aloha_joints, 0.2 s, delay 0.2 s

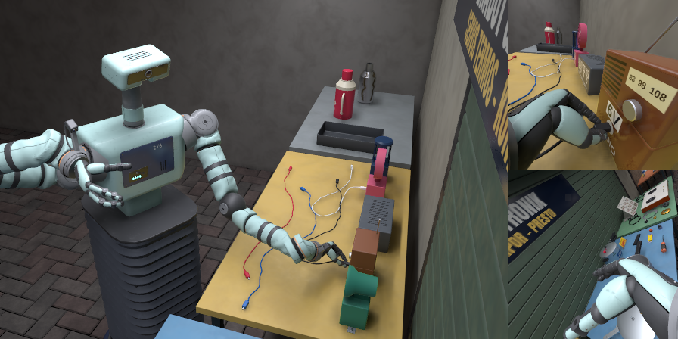R joints 20 108 19 129 -121 52 -40, 455 -254 530, 63 77 -12, 72 -63 -28, 81, tips 13 -10 103, 18 89 104, 3 90 105. L joints 46 -3 25 55 -45 -90 171, 610 388 43, 64 44 -63, 56 -83 0, 5, tips 12 -26 105, 13 -49 106, 6 -38 53. Torso joints 284. Base. Camera 1264 -604 1033, -65 58 -49, 67 75 1
[0.804, -0.048, 0.440, 0.952, -0.793, -1.573, 2.977, 0.06, 0.012, -0.026, 0.105, 0.013, -0.049, 0.106, 0.006, -0.038, 0.053, 0.345, 1.890, 0.326, 2.254, -2.120, 0.910, -0.706, 1.00, 0.013, -0.010, 0.103, 0.018, 0.089, 0.104, 0.003, 0.090, 0.105, 0.284, 0.000, 0.000, 0.000]

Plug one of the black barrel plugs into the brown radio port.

[0.728, -0.046, 0.334, 1.109, -0.674, -1.662, 2.936, 0.18, 0.013, -0.018, 0.104, 0.013, -0.059, 0.105, 0.006, -0.038, 0.055, 0.345, 1.886, 0.327, 2.255, -2.122, 0.913, -0.707, 1.00, 0.013, -0.010, 0.103, 0.018, 0.089, 0.104, 0.003, 0.090, 0.105, 0.284, 0.000, 0.000, 0.000]
